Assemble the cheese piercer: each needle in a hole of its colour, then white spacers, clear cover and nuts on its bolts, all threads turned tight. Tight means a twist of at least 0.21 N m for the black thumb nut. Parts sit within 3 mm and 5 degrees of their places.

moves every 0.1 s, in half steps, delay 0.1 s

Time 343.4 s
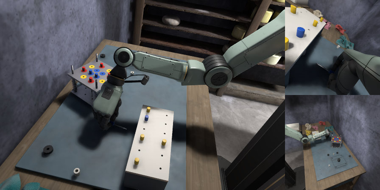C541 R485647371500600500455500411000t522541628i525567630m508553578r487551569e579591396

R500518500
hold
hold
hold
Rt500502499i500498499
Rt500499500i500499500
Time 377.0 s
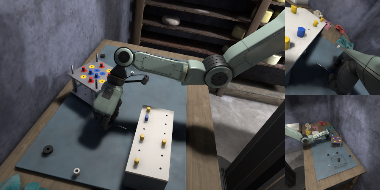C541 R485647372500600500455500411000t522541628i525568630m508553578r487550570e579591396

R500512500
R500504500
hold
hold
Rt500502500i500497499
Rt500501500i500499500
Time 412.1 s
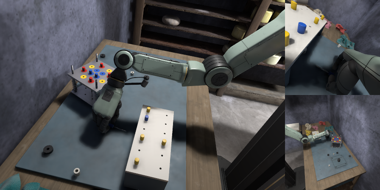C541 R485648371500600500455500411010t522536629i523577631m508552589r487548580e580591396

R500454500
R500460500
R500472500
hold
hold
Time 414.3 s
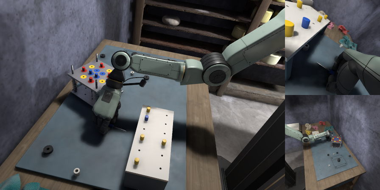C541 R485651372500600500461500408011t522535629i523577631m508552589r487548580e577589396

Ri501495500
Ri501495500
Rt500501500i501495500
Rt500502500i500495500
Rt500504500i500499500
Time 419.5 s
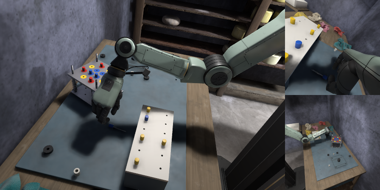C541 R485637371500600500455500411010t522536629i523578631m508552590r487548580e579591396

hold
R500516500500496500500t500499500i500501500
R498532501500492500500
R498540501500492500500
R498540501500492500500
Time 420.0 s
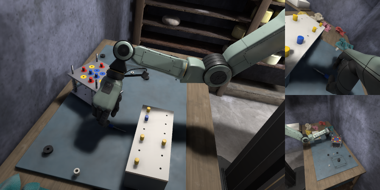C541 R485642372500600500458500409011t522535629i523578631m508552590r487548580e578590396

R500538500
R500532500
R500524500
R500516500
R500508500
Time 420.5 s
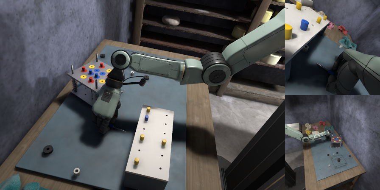C541 R485651372501600500461500408011t522535629i523578631m508552590r487548580e577589396

hold
hold
Rt500503500i500496500
Rt500505500i500495500
Ri501495500
Ri501495500
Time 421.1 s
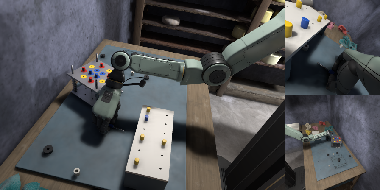C541 R485651372500600500461500408006t522538629i524574631m508552590r487548580e577589396

Ri501495500
Rt500501500i500495500
Rt500502500i500495500
Rt500504500i500499500
Rt500501499i500498498m500500499
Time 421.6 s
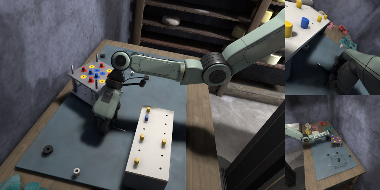C541 R485651372500600500461500408001t522540629i524568632m508552590r487548580e577589396

Rt501502498i501496497m500500496r500500497
R500496500r500500496
R500486500t501504499m500500496
R500480500t500504499m500500496r500500496
R500480500i500497499m500500496
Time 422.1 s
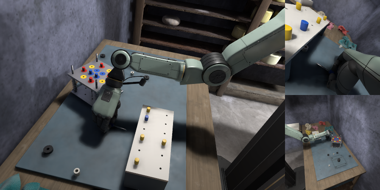C541 R485649372500600500461500408000t522541629i525567630m508552585r487548576e577589396

R500474500m500500496r500500497
R500468500m500500496r500501497
R500470500500504500500
R502478499500508500500m500501498r500501498
R503498498500508500500
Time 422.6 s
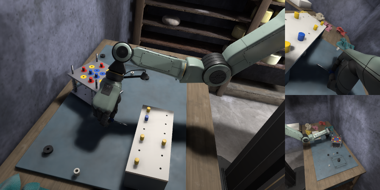C541 R485642372500600500459500409000t522541629i525568631m508552579r487549571e578590396

R502524499500506500500r500502499
R500538500500504500500
R500532500
R500522500
R500520500
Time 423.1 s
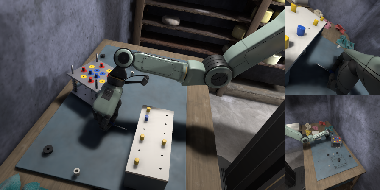C541 R485648371500600500455500411000t522541629i525568631m508553578r486551570e579591396

R500514500
R500506500
hold
hold
Rt501503499
Rt500501500i500499500
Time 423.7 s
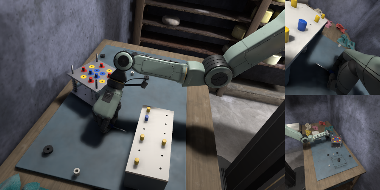C541 R485651371500600500455500411000t522541629i525568631m508553578r486551570e580591396

Rt500499500i500501500
hold
Rt500499500i500501500
Rt500499500i500501500
Rt500497500i499503500
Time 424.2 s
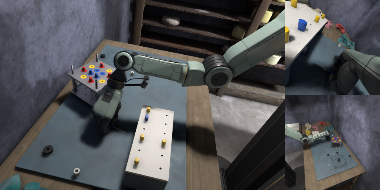C541 R485651371500600500455500411002t522540629i524569631m508553578r486551570e580591396

Rt500494500i499508499m500499503r500499503
Rt500496500m500499507r500498506
Rt500499500m500500507r500498507
Rm500500507r500499506
Rr500499504
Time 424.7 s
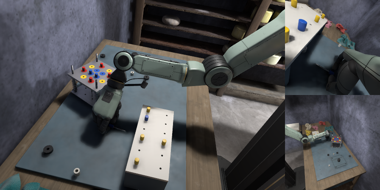C541 R485651371500600500455500411010t522535629i523577630m508553585r487549576e580591396

Rm499500503
hold
Rm500500501
hold
R500496500
R500484500
R500472500
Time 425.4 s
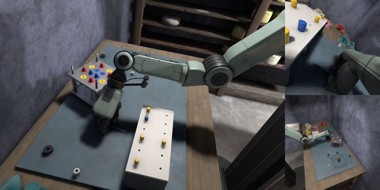C541 R485650371500600500455500411010t522536629i523577630m508552589r487548579e580591396

R501460502
R501452502
R500456500
R499466498
R500480500
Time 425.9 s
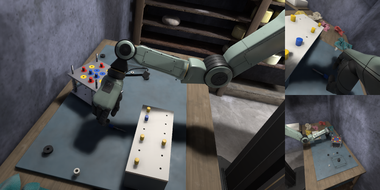C541 R485639372500600500455500411010t522536629i523577630m508552589r487548579e579591396

hold
hold
hold
R500516500500496500500t501499500i500501500
R499532498500492500500
R500540500500490500500t500499500
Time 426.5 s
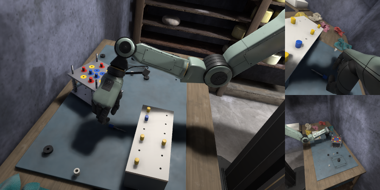C541 R485638372500600500456500410010t522535629i523578630m508552589r487548579e579591396

R500542500500490500500
R498538501498494501500
R500530500
R500524500500500500500
R500518500
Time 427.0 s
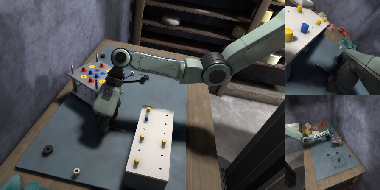C541 R485649372500600500462500407011t522535629i523578630m508552589r487548579e577589396

R500508500
hold
hold
Rt500502500i500499500
Rt500505500i500496500
hold
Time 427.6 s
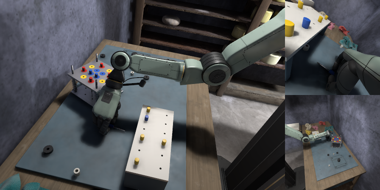C541 R485651372500600500462500407011t522535629i523578630m508552589r487548579e577589396

Ri500496500
Ri501496500
Rt500501500i501495500
Rt500501500i501495500
Rt500503500i500496500
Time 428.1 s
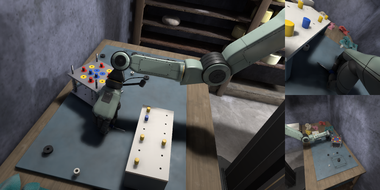C541 R485651372500600500462500407003t522540629i524571630m508552589r487548579e577589396

Rt500504500i499500500
Rt500501499i500499499
Rt501502498i501497498m500500497r500501497
Ri501496498m500500496r500500496
R500498500t500503499i500496499m500500496
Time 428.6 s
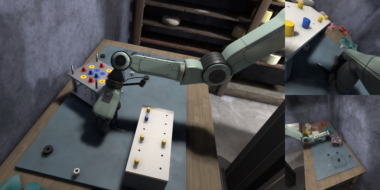C541 R485651372500600500462500407000t522541629i525569630m508552589r487548578e577589396

R500490500m500500496r500500497
R500482500m500500496r500500497
R500480500t501504499i501496499m500500496r500500497
R500478500m500500496r500501497
R500472500
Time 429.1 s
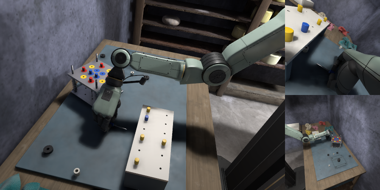C541 R485648372500600500462500407000t522541629i524568631m508552582r487548573e577589396

R500468500500502500500m500501498r500501498
R500472500500508500500
R502486499500510500500t500504498i500496498r500501499
R502512499500508500500
R500534500500506500500
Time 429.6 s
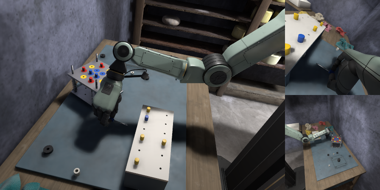C541 R485641372500600500458500409000t522542629i525568631m508553578r487550570e578590396

R500536500500504500500
R500526500500502500500
R500520500
R500518500
R500510500
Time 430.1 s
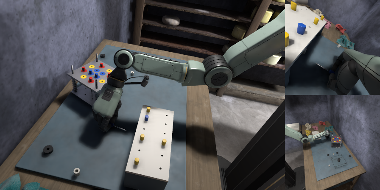C541 R485649371500600500455500411000t522542629i524568631m508553578r487551570e580591396

hold
hold
hold
Rt500502499i500498499
Rt499500500i500499500
Rt500499500i500501500
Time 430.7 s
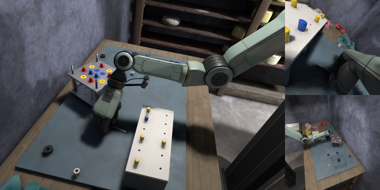C541 R485651371500600500455500411000t522541629i524568631m508553578r487551570e580591396

hold
Rt501499500i500501500
Ri500502500
Rt500495500i499505500m500500501
Rt500494500i499508499m500499505r500499505
